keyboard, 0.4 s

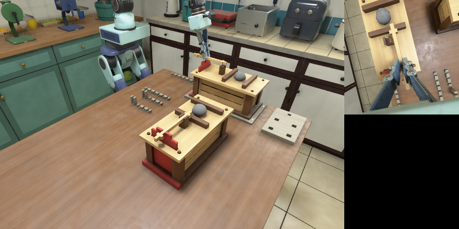R 165 386 1005, 24 95 -19, -62 0 -78, 9. Base. Camera 625, 0 60 80, 100 0 0

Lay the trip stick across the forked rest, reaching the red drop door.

> d22 f10 w14 x9
